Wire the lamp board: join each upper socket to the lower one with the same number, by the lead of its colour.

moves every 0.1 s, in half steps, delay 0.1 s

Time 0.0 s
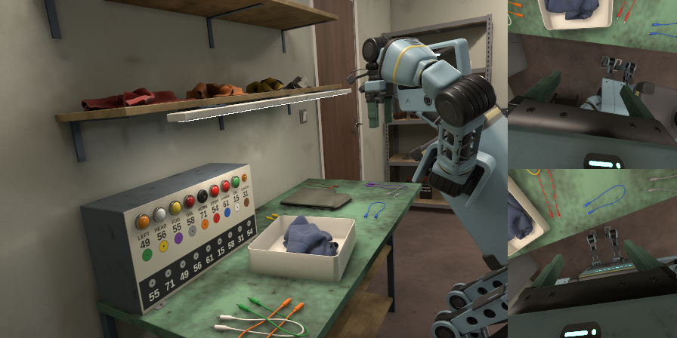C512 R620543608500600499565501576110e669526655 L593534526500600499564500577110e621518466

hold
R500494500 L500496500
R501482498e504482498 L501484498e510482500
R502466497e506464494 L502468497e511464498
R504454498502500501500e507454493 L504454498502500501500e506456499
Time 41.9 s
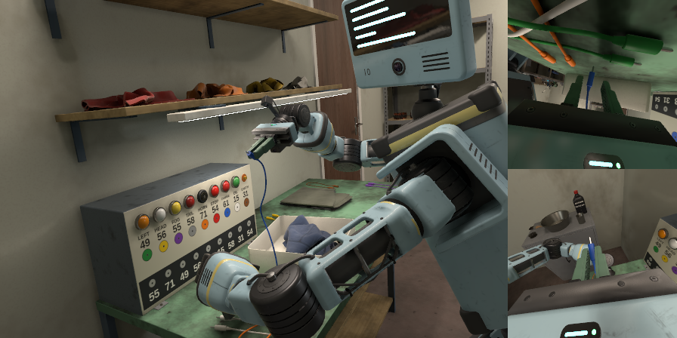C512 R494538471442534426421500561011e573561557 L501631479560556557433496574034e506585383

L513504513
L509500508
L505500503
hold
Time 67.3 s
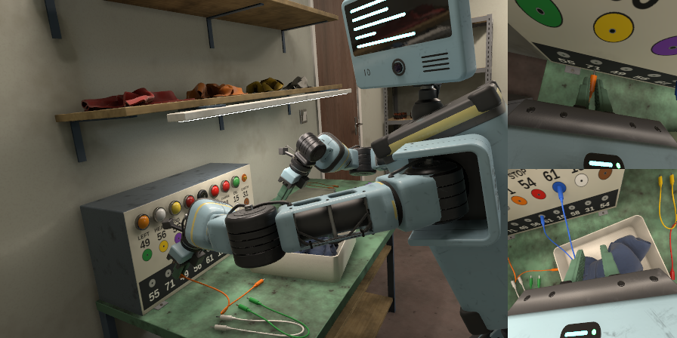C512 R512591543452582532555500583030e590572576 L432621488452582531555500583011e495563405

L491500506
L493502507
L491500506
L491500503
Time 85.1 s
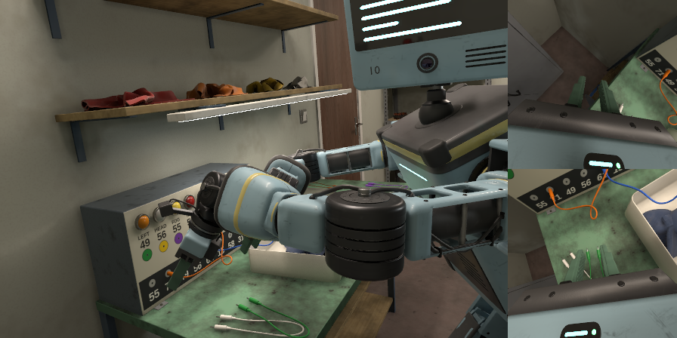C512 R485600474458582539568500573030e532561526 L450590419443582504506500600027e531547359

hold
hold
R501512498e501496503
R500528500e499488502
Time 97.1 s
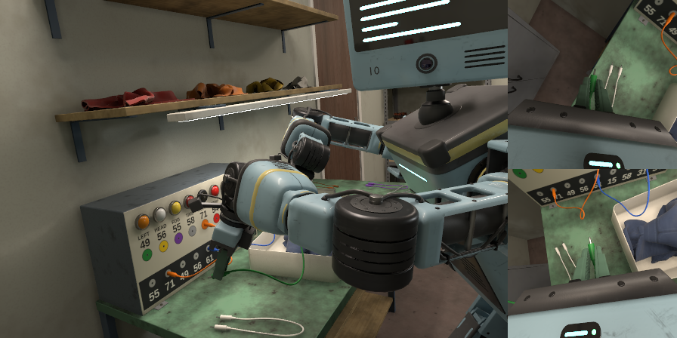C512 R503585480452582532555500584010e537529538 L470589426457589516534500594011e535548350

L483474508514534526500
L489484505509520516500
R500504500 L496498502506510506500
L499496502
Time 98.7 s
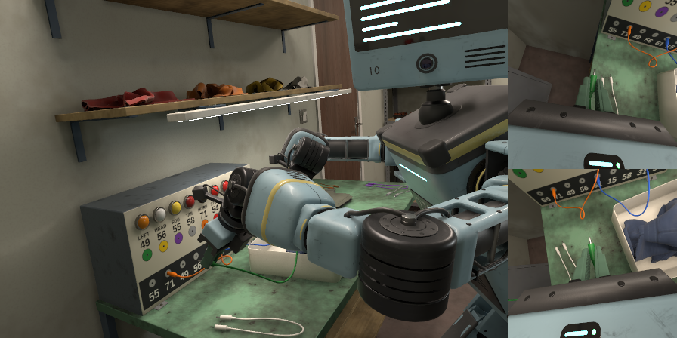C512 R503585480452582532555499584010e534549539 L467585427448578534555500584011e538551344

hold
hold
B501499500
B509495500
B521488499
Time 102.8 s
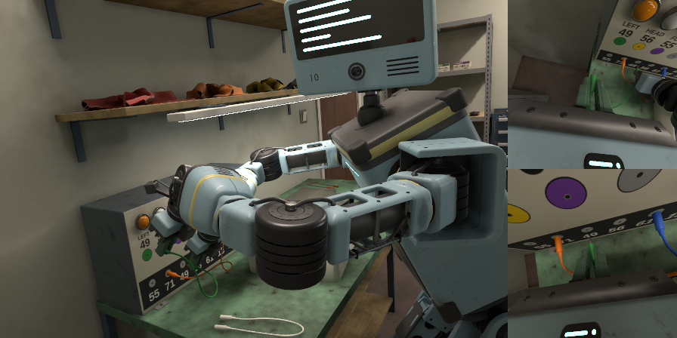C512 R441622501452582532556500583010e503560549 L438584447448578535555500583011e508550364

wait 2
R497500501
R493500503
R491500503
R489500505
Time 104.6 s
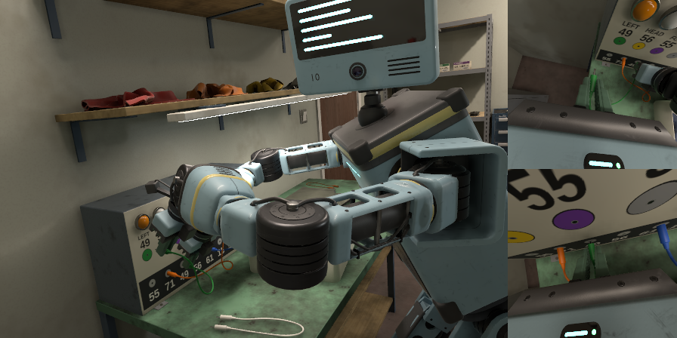C512 R436622504454583531556500583010e503560549 L438584447448578535555500583011e508551364

R475502515
R473500518
R469500520
R498504499500500500500
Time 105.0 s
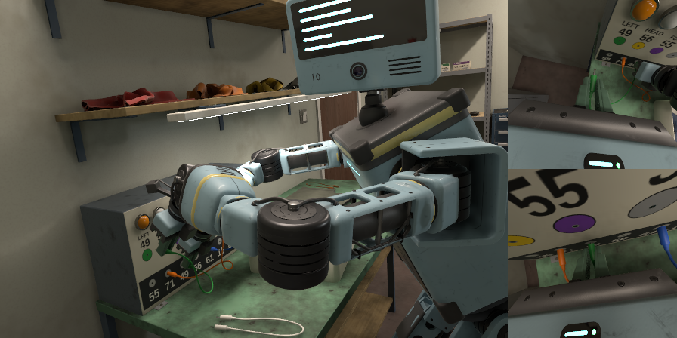C512 R435622505455584531555500583010e503561549 L438584447448578535555500583011e508551364

hold
R502504497
hold
hold
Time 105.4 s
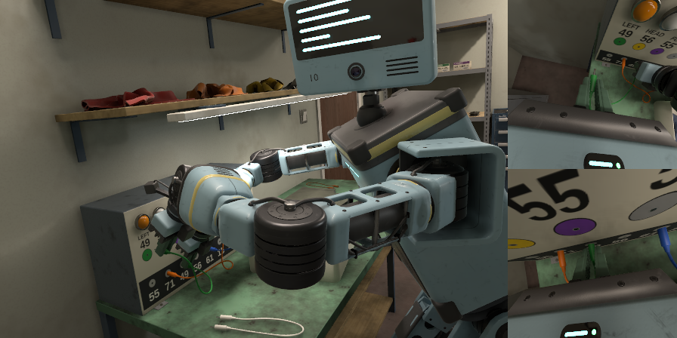C512 R435622505454583531556499583010e503561549 L438584448448578535555500583011e508550365

hold
R505504496
R507504493
hold
hold
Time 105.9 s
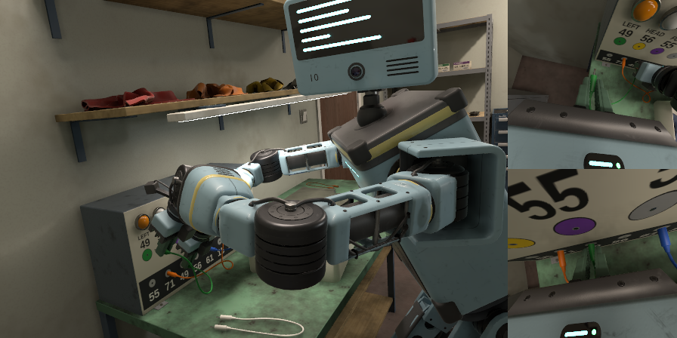C512 R435622505454583531556500583010e503561549 L438585447448578535555500583011e508551364

R500500500500500500500
hold
hold
hold
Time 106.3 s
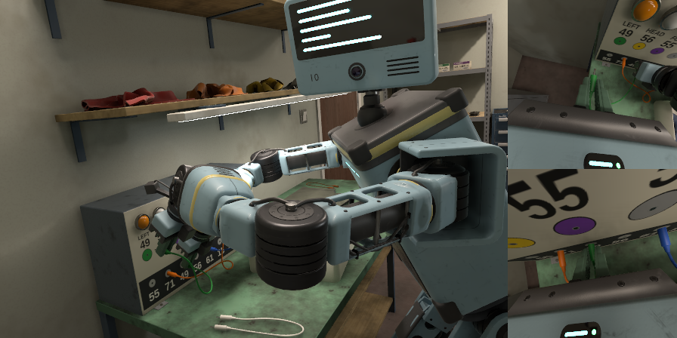C512 R435622505454583532556499583010e503561549 L438584447448578535555500583011e508551364

R501500498500500500517
hold
hold
hold
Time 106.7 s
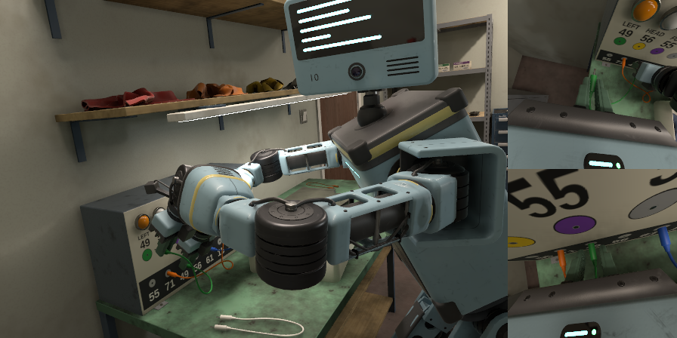C512 R435622505454583532556499583027e503561549 L438584447448578535555500583011e508551364

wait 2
R513484492499500497500
R526466484
R536438476
R546418475500498500500 L501500503
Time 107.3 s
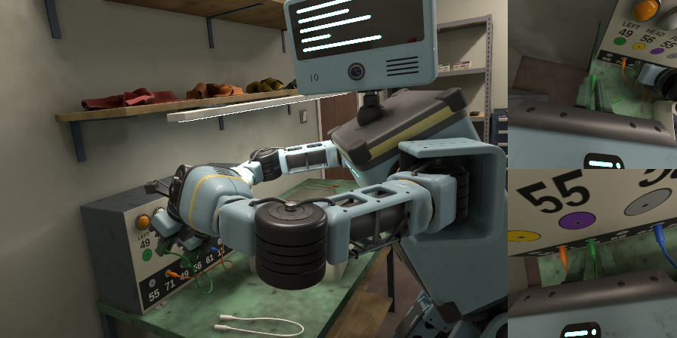C512 R438617503455584531556499583027e503558550 L438584447448578535555500583011e508551364

R565404479500494500500e503444521 L500506514
R585406485500488500500e508440534 L499512530
R603420495500476500500e514452551 L492522558
R614434502500462500500e522462568 L487530580
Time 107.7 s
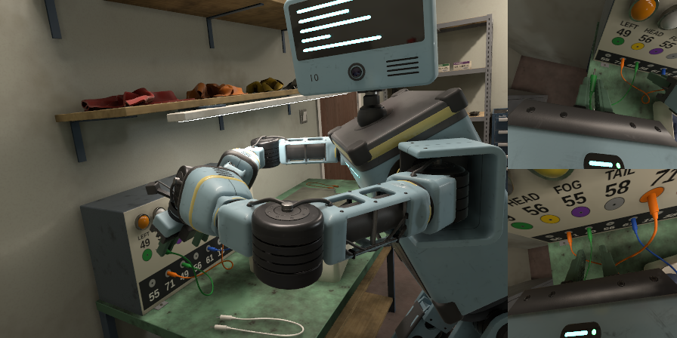C512 R451600498453583529551500586027e504549554 L438586450448578535556500583011e507551367

R611462510502450501500e528474577 L477542588
R602482513501444503500 L466544583
R580498511500454500500 L460542562
R553502507500470500503 L463534540
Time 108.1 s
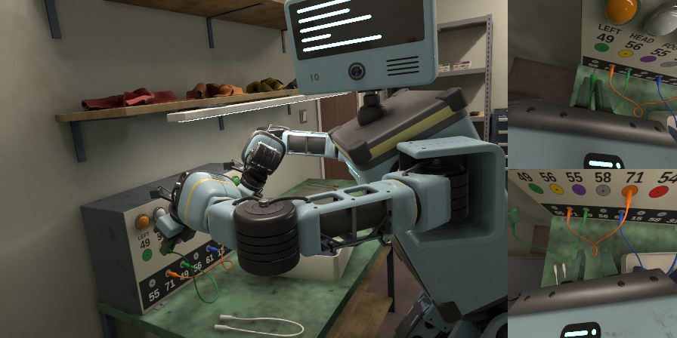C512 R476590500444582509516500599027e511543572 L432595470449578535556500583011e498556386

R527502504501484498500 L470522519
L481514511
L488506507
R500502500500500500500 L492502504
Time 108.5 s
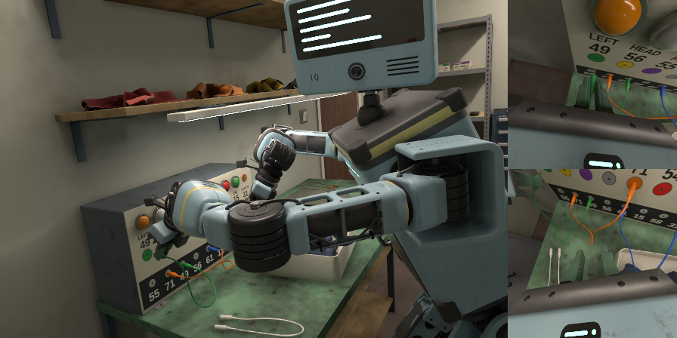C512 R481590500444583503505500600030e512543575 L426599474448578535555500583011e497558391

L496500502
L499500502
hold
hold
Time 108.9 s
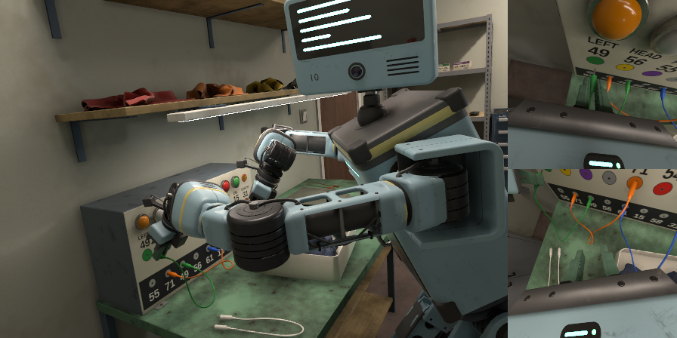C512 R481590500444583503505500600030e512543575 L425599475448578535555500583011e497558392

hold
L498500499
L494504501
L492506502
L491504503
L491500506
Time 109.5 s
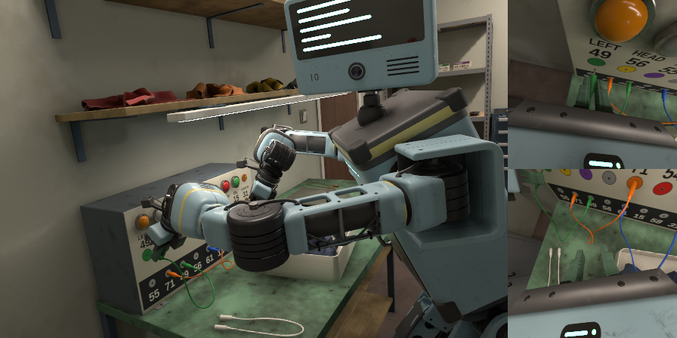C512 R481590500444583503505500600030e512543575 L424600475448578535555500583011e497558393

L493500507
L493500507
L491500506
L489500505
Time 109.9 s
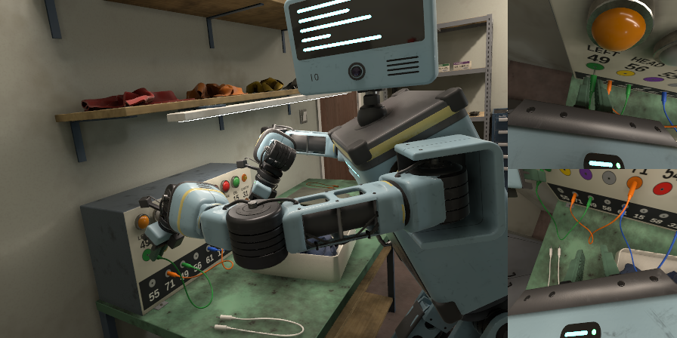C512 R481590500444583503505500600030e512543575 L422600476448578535555500583011e496558395

L491500506
L491500506
L491500506
L490500508
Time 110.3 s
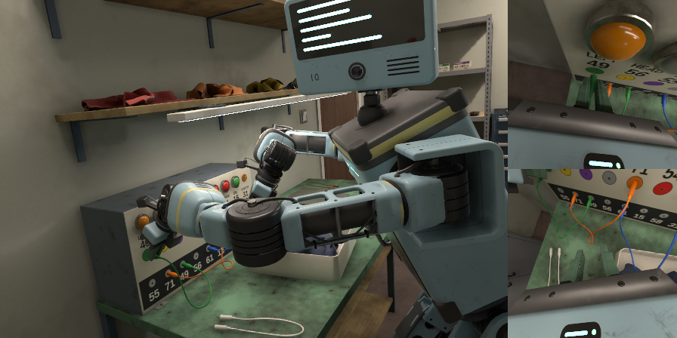C512 R481590500444583503505500600030e512543575 L420600478448578534555500583011e496558398

L487500508
L487500508
L486500510
L483500510
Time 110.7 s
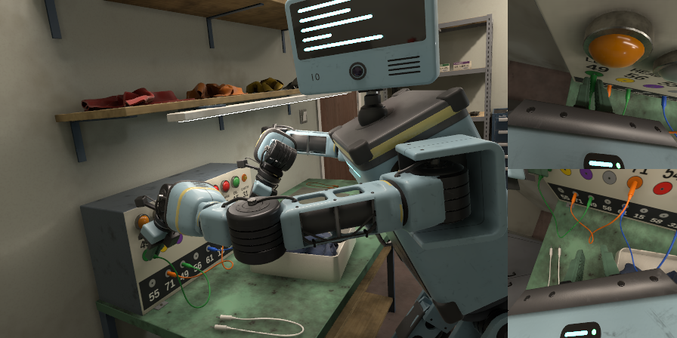C512 R482590500444583503505499600030e512543575 L419600478449579534555500583011e496558400

L483500510
L482500512
L478500514
L496504502500500500500
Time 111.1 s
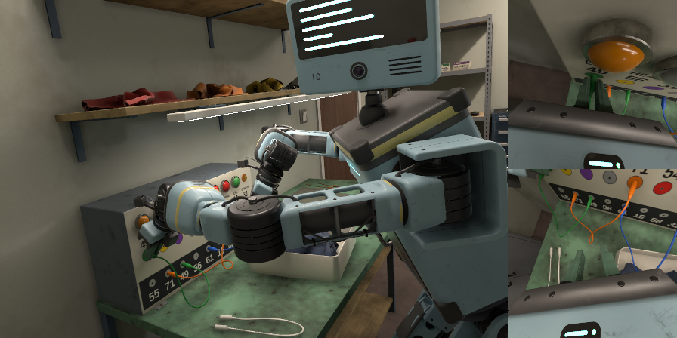C512 R482590500444582503505499600030e512543575 L419600479450580534555500583011e496558402

L495502504501500503500
L495502504
hold
L494502506502500501500
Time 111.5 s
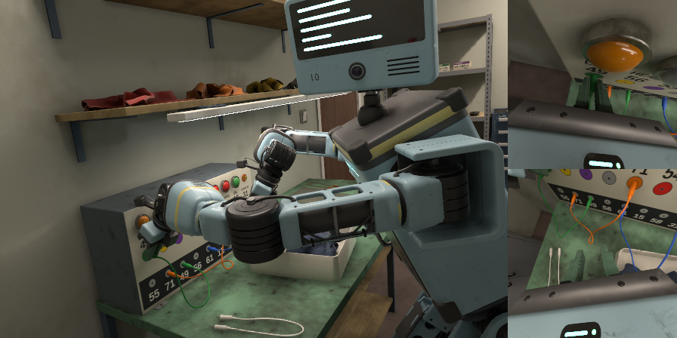C512 R482590500444583503505500600030e512543575 L419600479449579533555500583011e495558401

hold
hold
L498500503503500502500
L502500501503500502516
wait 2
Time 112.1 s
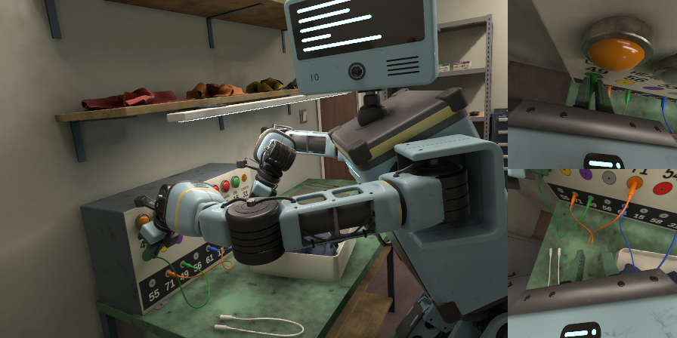C512 R481590500444583503505500600030e512543575 L419600479448578535555500583026e496559400

L501500498
hold
hold
hold
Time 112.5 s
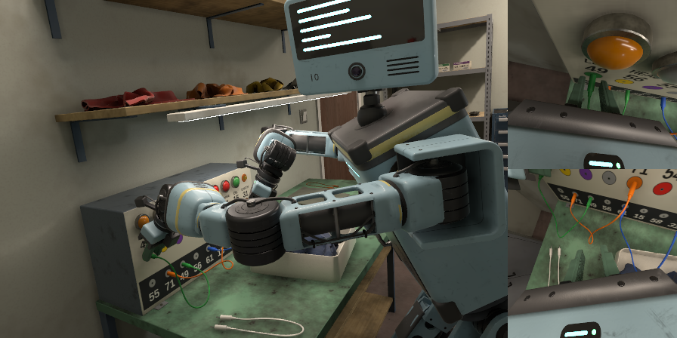C512 R481590500444583503505500600030e512543575 L419600479448578535555500583027e496559399

hold
hold
L501500498
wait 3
R494504494500502500500 L509490494
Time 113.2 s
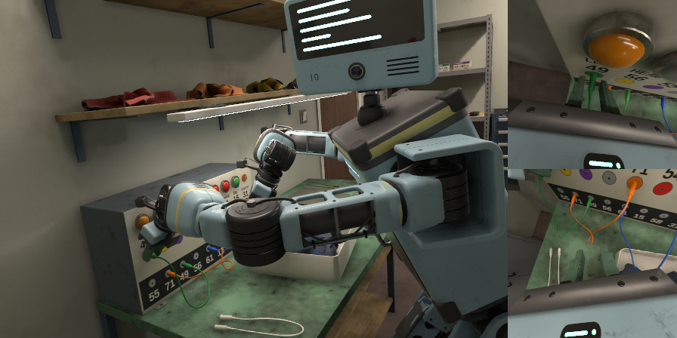C512 R481590500444583503505500600030e512543575 L419600478448578535555500583027e496559399

R487508484500504500500 L520478485
R477512470500508500500 L530462467
R466518458499512502500 L535454449498500499500
R454524443499514502500 L520462427497500498500
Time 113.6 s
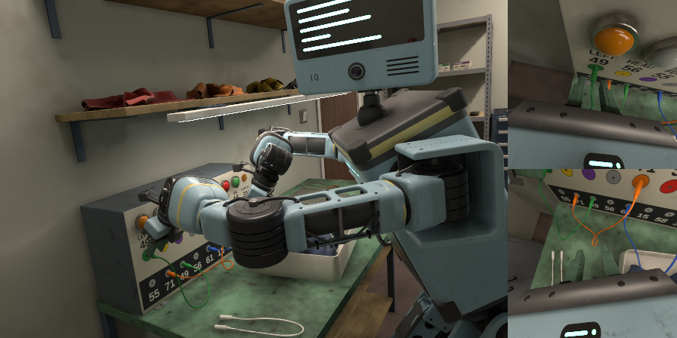C512 R476593495444582506511500599030e509545567 L425593472448578534555500583027e497556390

R449530436500516500500 L500478411496500495500e518484437
R451528440500516500500 L483490404497500493500e518488445
R459522450499514502500 L476496407497502493503e519494455
R472514467501510503500 L479500431496502495500
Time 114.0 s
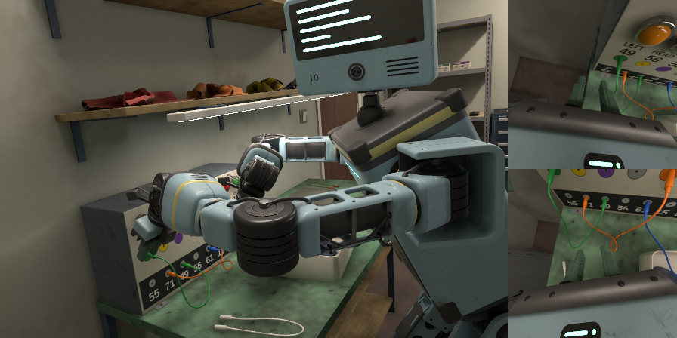C512 R466599482445582513523500597030e504549551 L423590452451581533555500583030e501554378

R483508482501506503500 L488500458
R493508493 L495506482
hold
L500498500
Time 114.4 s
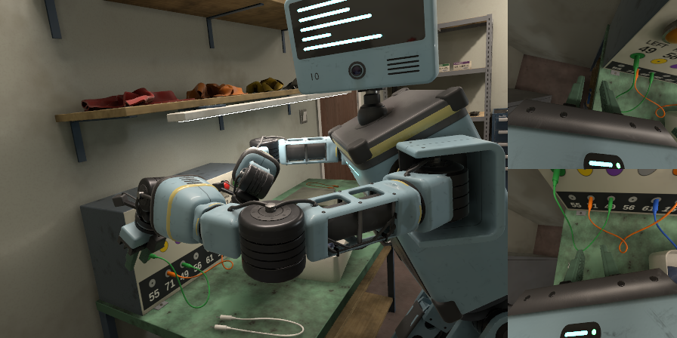C512 R464600480444582515525500597030e503550547 L421590446452582532556500583030e502554376

hold
hold
hold
B498502500
B495507500
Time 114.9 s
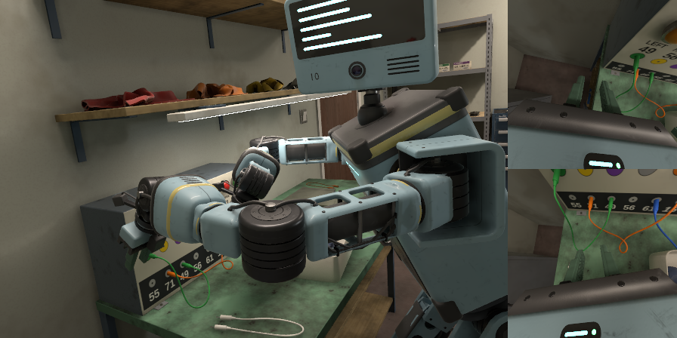C512 R464600480444582515525500597030e503550547 L421590446452582532556500583030e503554375

B490514500
B484521501
R503498495 B480527501
R504498498500500500500 B477531500
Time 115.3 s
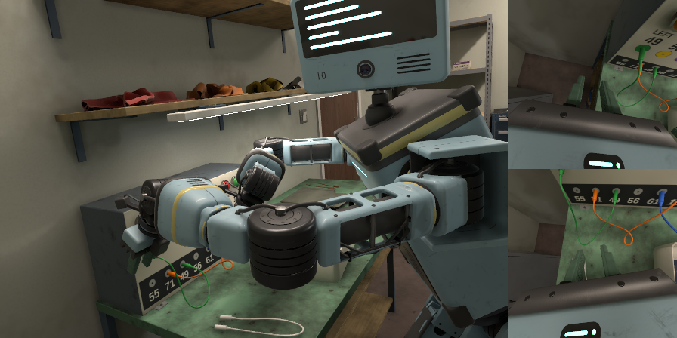C512 R470600471444582514525500597030e509550539 L427590437452582532556500583030e508554367

B475533500
B475533500
B476532500
B479528500
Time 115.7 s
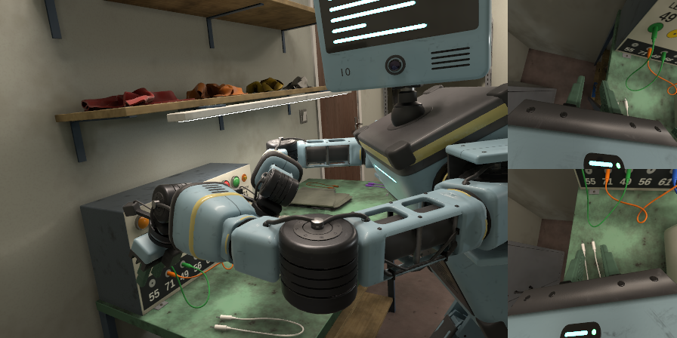C512 R480600456444582514525500597030e518550524 L437590422452582532556500583030e518554352

B483524500
B487518500
B492511500
hold
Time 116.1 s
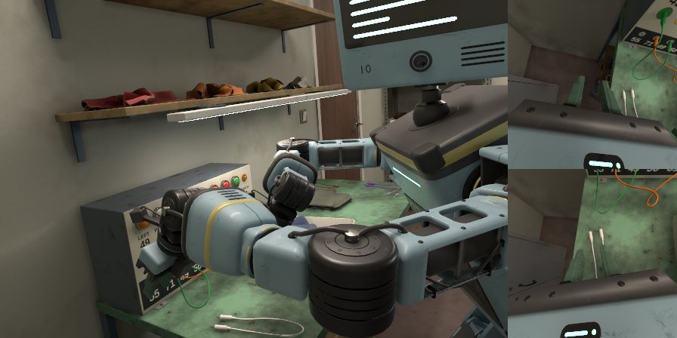C512 R485600447444582515525500597030e524550515 L443590414452582532556500583030e524554343

hold
hold
hold
hold
